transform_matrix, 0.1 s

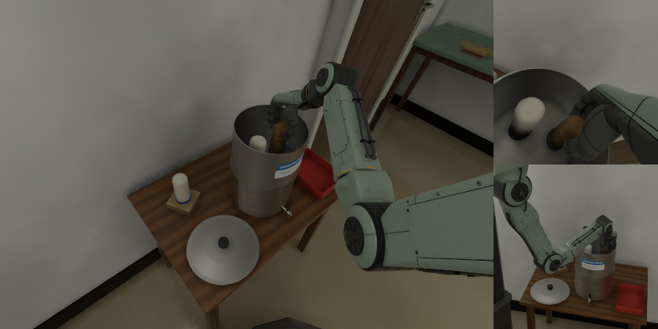R 671 -39 912, 0 0 -100, 97 24 0, 44, tips 19 24 149, 31 87 150, 8 87 150, -13 48 80. Base. Camera 101 247 1434, 64 -21 -74, -23 -97 7
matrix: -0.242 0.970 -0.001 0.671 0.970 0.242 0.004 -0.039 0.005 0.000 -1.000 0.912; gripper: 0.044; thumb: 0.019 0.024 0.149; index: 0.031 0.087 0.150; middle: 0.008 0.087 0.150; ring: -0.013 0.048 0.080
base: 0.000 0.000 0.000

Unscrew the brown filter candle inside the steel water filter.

matrix: -0.222 0.975 -0.001 0.672 0.975 0.222 0.002 -0.039 0.002 -0.001 -1.000 0.911; gripper: 0.029; thumb: 0.020 0.027 0.149; index: 0.031 0.084 0.150; middle: 0.008 0.084 0.150
